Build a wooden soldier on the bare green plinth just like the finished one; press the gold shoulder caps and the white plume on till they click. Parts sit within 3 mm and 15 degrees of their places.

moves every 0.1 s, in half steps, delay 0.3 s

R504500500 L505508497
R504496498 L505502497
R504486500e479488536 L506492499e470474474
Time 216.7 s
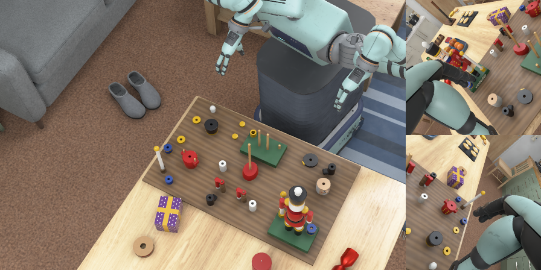C559 R487859534500600500433499426081t513490603i518589604m503590605e458835601 L573860497498600500567502574081t513510603i518411604m503410605e650867515

R507474501499500503500e486470546 L507484501e476462478
R509464505e489458547 L510472502498500501500e479448483
R508458503e486456546 L507466501e479440483
R504452500e489450547 L504456500e477432484
R503448497e490450546 L504450498500500500500e472430482
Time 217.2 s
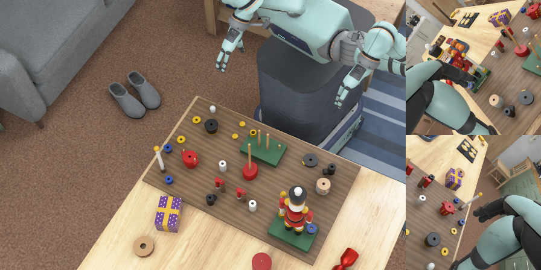C559 R488855535499600499433498426081t513490603i518589604m503590605e460830603 L574856498498600500567501574081t513510603i518411604m503410605e650865515

R500454496e489456543 L503458497e476434485
R501460497e484460542 L503466497e479436488
R504462498498500501500e483462540 L503468497e480436489
R504464498e483462540 L503468497e481436493
R504466498e482466539 L503470497e481440491
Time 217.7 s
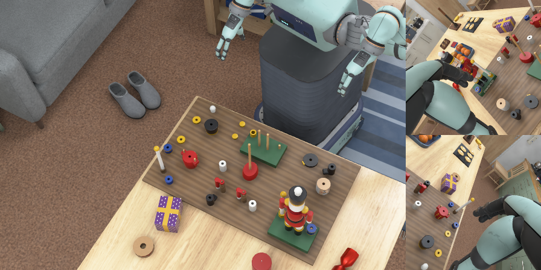C559 R488841535499600499433499426081t513490603i518589604m503590605e466814608 L574842499498600499567502574081t513510603i518411604m503410605e652851517

R503464497e481466537 L504470498499500503500e480440489
R502458495e484462538 L503464497e479434492
R503460497e485460540 L503462497e478428494
R502466499e480464539 L503468497e480430494
R501460497e482462539 L501462497e479426496
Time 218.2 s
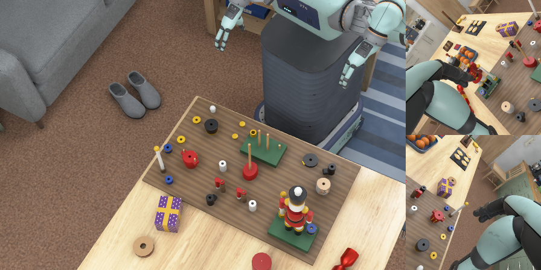C559 R488830535498600499433498426081t513490603i518589604m503590605e469802611 L574832499497600499567503574081t513510603i518411604m503410605e654838519

R500460496e484462538 L503462497500500500500e479426498
R503464497e482464538 L503466497e479430496
R503464497e481464537 L503466497e478432494
R503460497e482462538 L503464497500500500500e479428496
R503460497e482462538 L503464497e478424501
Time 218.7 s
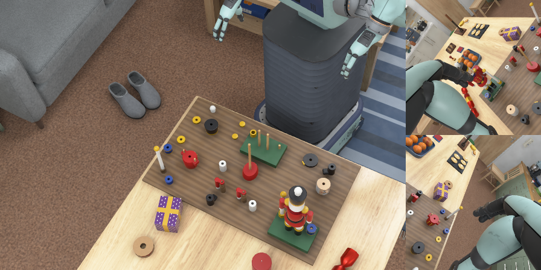C559 R488819535498600499433498426081t513490603i518589604m503590605e473789614 L574821499497600499567503574081t513510603i518411604m503410605e655824522

R500464496502500499500e481464537 L501466497e478426501
R500464496e481464537 L501466497e478428499
R502464495e479464537 L502466495e478428501
R502466495e477464538 L502468495502500499500e478426501
R503474497e475466537 L501474497e481430502
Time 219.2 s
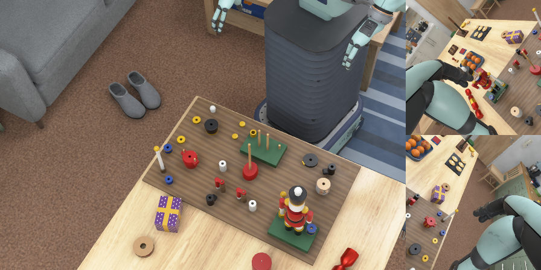C559 R488808535499600500433499426081t513490603i518589604m503590605e477777615 L574810498498600499567502574081t513510603i518411604m503410605e656810524

R501482497e473474538 L501484497e480442500
R500492496e472488536 Le479460496
hold
hold
R503498497500500500500
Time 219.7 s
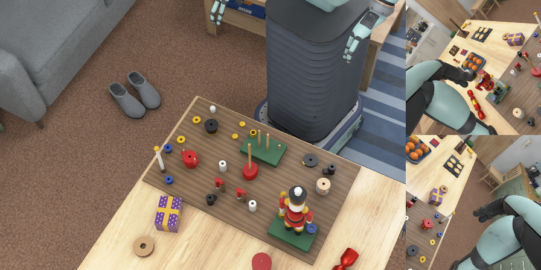C559 R488801535499600499433499426081t513490603i518589604m503590605e479766616 L573803498498600500567501574081t513510603i518411604m503410605e658798526

hold
hold
B504501503
B514504509
B526508517
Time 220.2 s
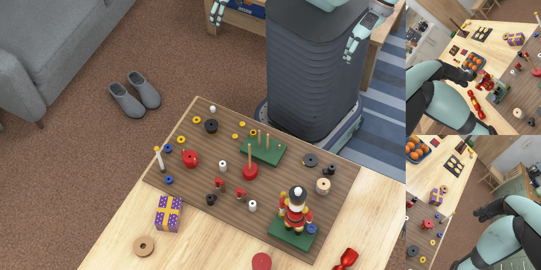C559 R487802534499600500433499426081t513490603i518589604m503590605e479766616 L573803498498600500567501574081t513510603i518411604m503410605e658798526

B538512525
R495506476 B547515531
B553517535
B555518536
B553517535
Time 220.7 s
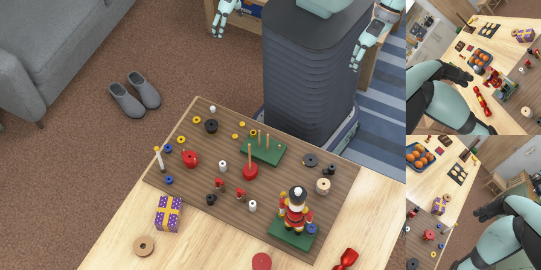C559 R488801518499600499437498422081t513490603i518589604m503590605e475766601 L576802487498600499563502578081t513510603i518411604m503410605e658798520

B548516532
B540513526
B529509519
L501488526 B515505510
hold
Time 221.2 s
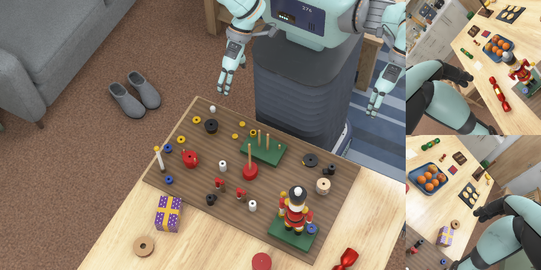C559 R491803474499600500448500415081t513490603i518589604m503590605e465765563 L582805455498600500552501586081t513510603i518411604m503410605e659798505

hold
hold
hold
hold
hold
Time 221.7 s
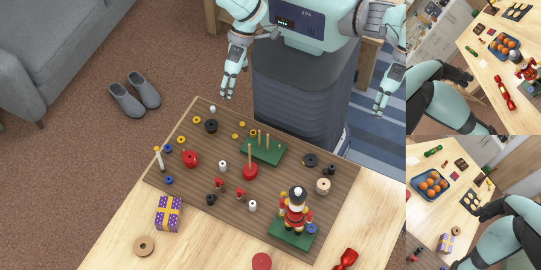C559 R492801472499600499450499413081t513490603i518589604m503590605e463764553 L584802455498600499550502587081t513510603i518411604m503410605e660798501

hold
hold
hold
hold
R504502499 L504502501
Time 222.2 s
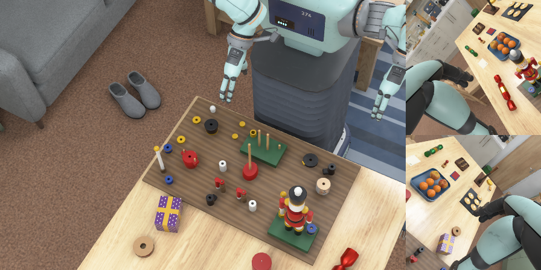C559 R491802470499600499450499413081t513490603i518589604m503590605e463765553 L583803453498600499550501587081t513510603i518411604m503410605e660797500

R508508499501500496500
R518516501503498485500
R533526502505496475500e471528489
R545534504507496464500e469532488
R558538507509498453500e464542484
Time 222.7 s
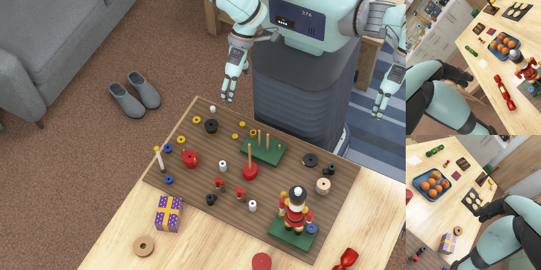C559 R492802471501600500450500413081t513490603i518589604m503590605e463765552 L583803454498600499550502587081t513510603i518411604m503410605e660797500

R571540511513500442500e458554482
R580534513517502432500e453562480
R585522518523506418500e450568483
R585504520529512407500e446578486 L504500501
R579482520536518400500e445588488
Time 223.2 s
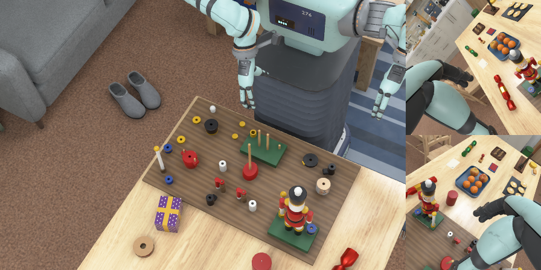C559 R509812473544589510459530414081t513490603i518589604m503590605e457773549 L583803454498600499550502587081t513510603i518411604m503410605e660797500

R564458516545524394500e446594492
R540438507554530386500e443602501
R509426492563534382500e444612507
R469424477575536380500e451614511
R429436461585534378500e453620521
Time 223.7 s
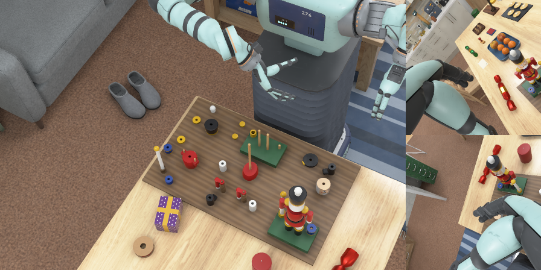C559 R530805477598513514499578438081t513490603i518589604m503590605e447790545 L583803454498600499550502587081t513510603i518411604m503410605e660797500

R397456448591534377500e459622530
R369492444598530375500e464626537
R353528447603526377500e471618548
R347570454605522378500e476614555
R354606471605516378500
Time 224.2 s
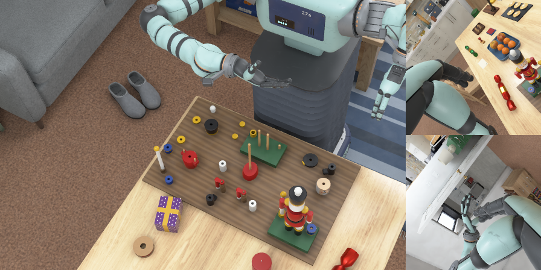C559 R511786465550427453578561487081t513490603i518589604m503590605e435816548 L583803454498600499550502587081t513510603i518411604m503410605e660797500

R367636495605510376500
R390650521603508379500e487574582
R413654545600508383500e488558588
R418650571597516392500e484530597
R420636595594524405500e479504604
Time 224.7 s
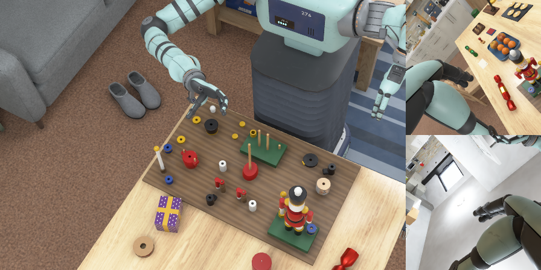C559 R468815456482498402590459484081t513490603i518589604m503590605e429845564 L583803454498600499550502587081t513510603i518411604m503410605e660798500

R434618610588528418500e481490601
R453598617580528430500e486486588
R473576615572526439500e494488574
R484560607566526451500e497486562
R485546594556524465500e499482549
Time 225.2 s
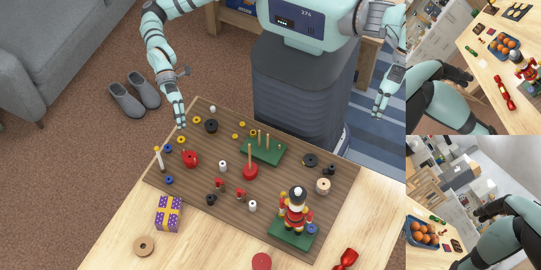C559 R446855480507581442524443422081t513490603i518589604m503590605e426854590 L583803454498600499550502587081t513510603i518411604m503410605e660797501

R485534580547522479500e499484539
R488524565538518487500e499486527
R494516552529514492500e499492516
R496508533518510497500e501498508
R499504516510504498500e502504498
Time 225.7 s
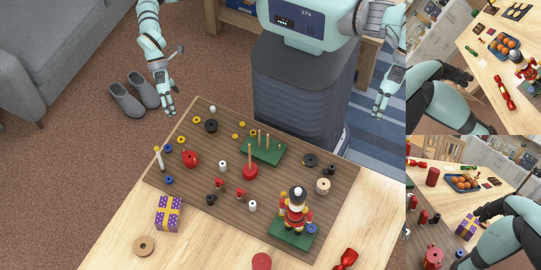C559 R441869506530594482491484402081t513490603i518589604m503590605e425849608 L583803454498600499550502587081t513510603i518411604m503410605e660797500

hold
hold
R504498501
hold
hold
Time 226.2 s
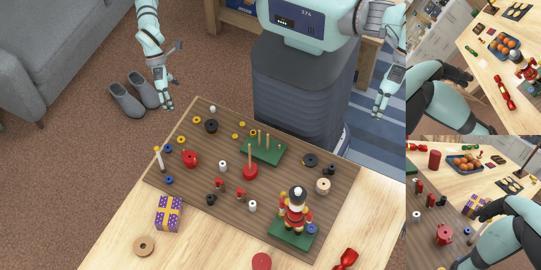C559 R440872514534594494483500401081t513490603i518589604m503590605e425846612 L583803454498600499550502587081t513510603i518411604m503410605e660797500

hold
R506496501
hold
R506498501
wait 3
L506502501
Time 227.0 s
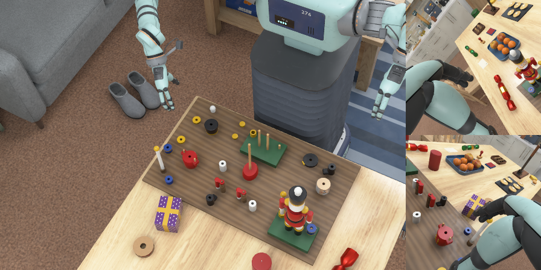C559 R440871514534594494483500401081t513490603i518589604m503590605e425846612 L583803454498600499550502587081t513510603i518411604m503410605e660797500

L513506495500498502500
L524516485500496502500
L536528477501494504500
L543540469503492507500e501514494
L546554465504492509500e502526489
L543570461506494509500e504534487
L534586463508498511500e504540487
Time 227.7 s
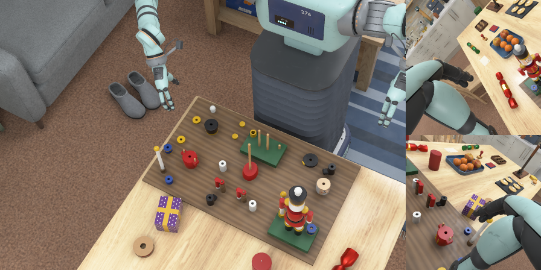C559 R440871514534594494484500401081t513490603i518589604m503590605e425846612 L588808450496600500546502589081t513510603i518411604m503410605e662801502

L518600468509502513500e499548482
L496610476510508512500e491552473
Re500510492 L469616486511514514500e481554465
L446616494511520514500e472554459
L426608506509524513500e460552449
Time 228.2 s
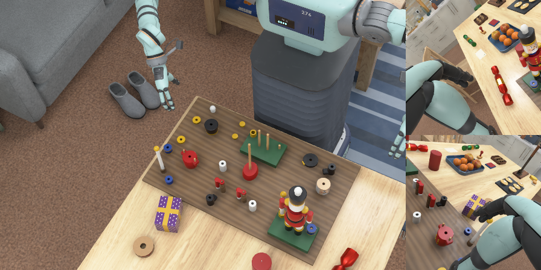C559 R440871514534594494484500401081t513490603i518589604m503590605e425846612 L595831439485599508544500590081t513510603i518411604m503410605e667820501

L412596517506528511500
L407582526506530509500
L412564531503528507500e442538444
L425550533501524508500e444532450
L445534531499518506500e449526459
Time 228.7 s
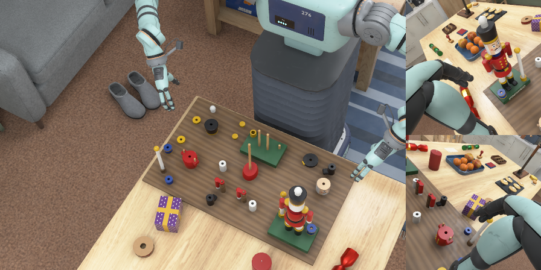C559 R440871514534594494483500401081t513490603i518589604m503590605e425846612 L574861440478595521563498578081t513510603i518411604m503410605e661839494

L468520522499512504500e459520467
L488508510
L503502504500502502500
R504498501
hold
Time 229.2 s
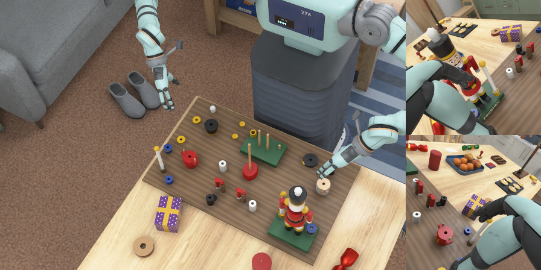C559 R440871514534594494484500401081t513490603i518589604m503590605e425846612 L557871447478594526576500565081t513510603i518411604m503410605e652846486

hold
L506502501
hold
L510502500
L513502502
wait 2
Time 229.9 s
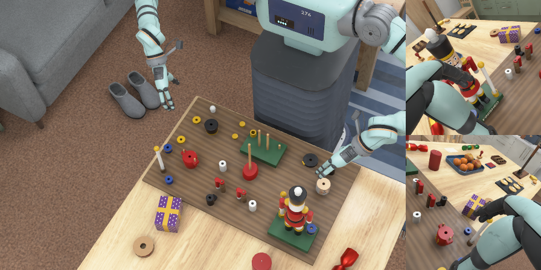C559 R440871514534594494484500401081t513490603i518589604m503590605e425846612 L557871447478594526577500564081t513510603i518411604m503410605e652847486

L506502501
E491510
E470534
E446561
E432576
E437570
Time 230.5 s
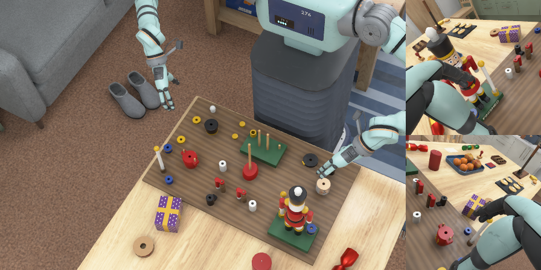C559 R440871514534594494484500401081t513490603i518589604m503590605e425846612 L558871447478594526577500564081t513510603i518411604m503410605e652847486

E459546
hold
hold
hold
hold
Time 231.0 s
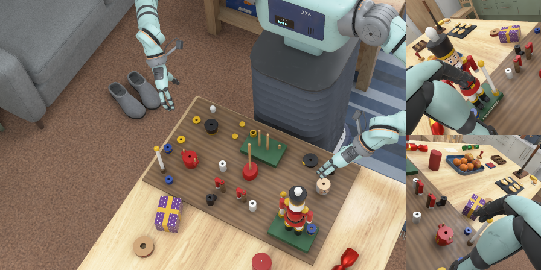C559 R440871514534594494484500401081t513490603i518589604m503590605e425846612 L558871447478594526577500564081t513510603i518411604m503410605e652847486

hold
hold
hold
hold
Ri501500500m501500500
Ri502500500
Rm502500500
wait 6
Li501500500m501500500
Li502500500
Lm502500500
hold
hold
hold
hold
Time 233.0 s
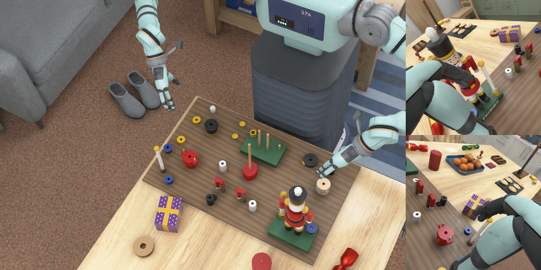C559 R440871514534594494484500401081t513490603i520589604m506590605e425846612 L558871447478594526577500564081t513510603i520411604m505410605e652847486

R499522494503510505500t500503501i500494501m500497500 L511524512500504500500t500497501i500506501m500503500
R491552484506522510500t500508501i500488501m500491500 L518550524501508502500t500492501i500512501m500509500
R483582475507532517500t500511501i500486501m500488500e512554468 L523578537502514503500t500489501i500514501m500512500
R477604467510538522500t500512500i500488500m500488500e520572454 L528600546503518501500t500488500i500512500m500512500
R475614464513542523500t500511500i500496500m500488500e527580443 L529608550503520501500t500489500i500510500m500512500
R477614463512544525500t500504500i500496500m500495500 L529608550503520501500t500489500i500504500m500510500
R479606466511542524500t500505500m500495500 L528600549503518501500t500494500i500504500m500505500
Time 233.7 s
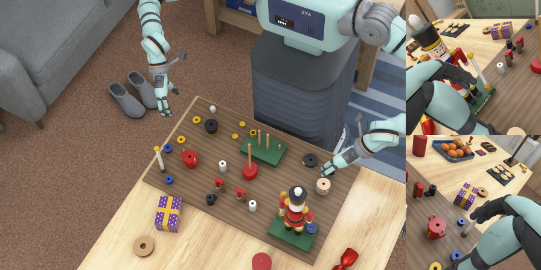C559 R438880512528596494472502404075t513495605i520580606m505584605e426851609 L559879451479594527579500561075t513505605i520420606m505416605e655852492

R480596470510536522500t500508500i500496500 L525588543501516502500i500501500m500501500
R487570477507526517500t500502500i500499500 L520564530501510502500t500489499i500507499m500505499
R495540487503516510500t500505500i500497500m500497500 L513538518503506501500t500498500i500501500m500502500e479528500
R500518496501508506500t500499500i501500500m500499500 L509518508t500490499i500505499m500506499
R503506501t500499500m500501500 Lt500504500i500498500m500499500
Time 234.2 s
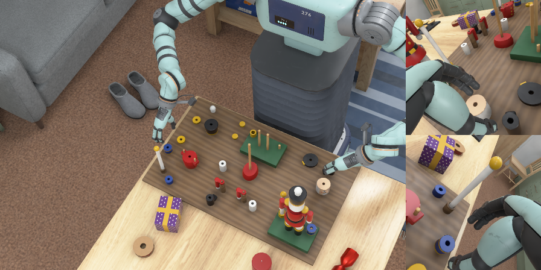C559 R428912501505600498435502424050t513508605i520570606m505571605e435870595 L567910465484593533590500544047t513490605i520432606m505431605e656866505

Ri500501500m500501500
hold
hold
hold
L503500501
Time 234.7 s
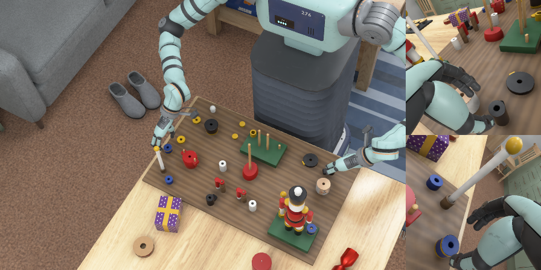C559 R427918499500600500430500429047t513510605i520569606m505570605e438874591 L568915467484593534591500542038t513485604i520435605m505434605e656869508

hold
L503500501
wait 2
R505518502t500503500i500498500m500497500
R505536502502500499500t500505500i500496500m500495500
R504540502i500495500m500495500
R503536501t500504500i500495500m500495500
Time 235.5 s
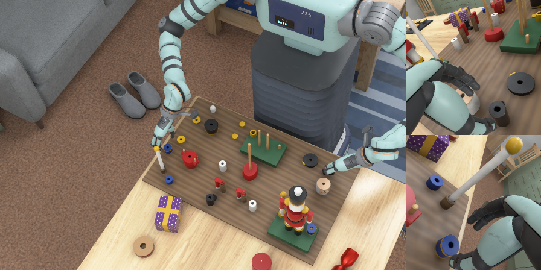C559 R427919499500600500430499429048t513509605i520569606m505570605e438874591 L568915467484593534591500542043t513489604i520433605m505433605e656869508

R504528502t500504500i500495500m500495500
R505518502t500504500i500494500m500495500
R505508502t500504500i500494500m500495500
Rt500505500i500494500m500495500
Rt500505500i500494500m500495500
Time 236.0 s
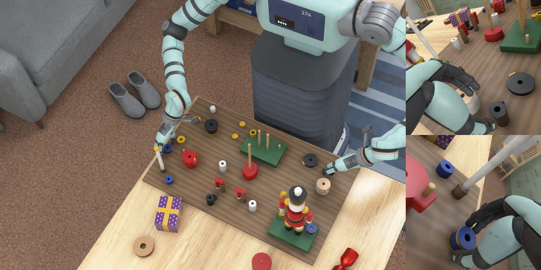C559 R427929499500600501430501429034t513515605i520562606m505562605e441877591 L568915467484593534591500542043t513489604i520433605m505433605e656869508

Rt500505500i500494500m500495500
Rt499500500i500499500m500495500
Rt500505499i500497499m500499499
Rt501510497i499496498m500498498
Rt501513497i499495498m500497498
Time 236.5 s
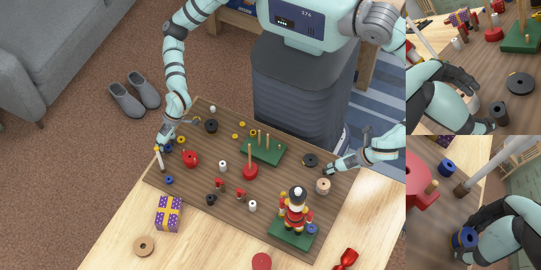C559 R427929499500600500430500429024t513519605i520556606m505556606e441878591 L568915467484593534591500542043t513489604i520433605m505433605e656869508

R504494500t501511497i499494498
R504474500m500495499
R505450502i499493499
R513422502t501511498
R521402500e477470488
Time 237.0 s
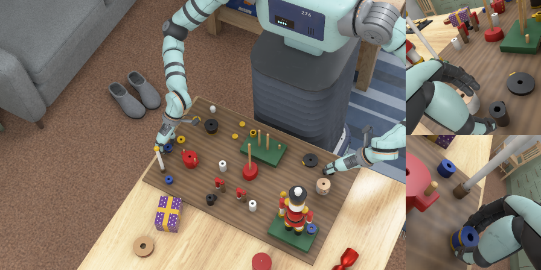C559 R427928499500600501430500429023t513521604i520556605m505556605e441878591 L568915467484593534591500542043t513489604i520433605m505432605e656869508

R550416499500496500500i499493498e485480481
R581442497502494499500t501512497e501498474
R605462495502492499500
R621472494502490499500
R625478493502490499500
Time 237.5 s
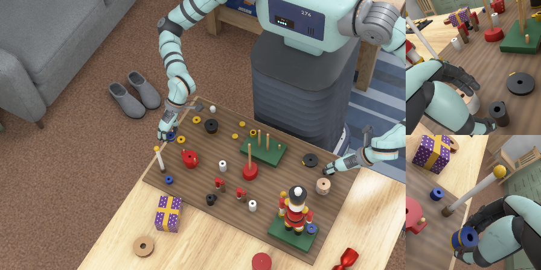C559 R432909499500600500430500428022t513520605i520555606m506555605e437873590 L568915467484593534591500542043t513489604i520433605m505432605e656869508

R625480493500492500500
R623480494500492500500
R622478495502490499500
R624478496502490499500e561522449
R624478496500490500500e569518452
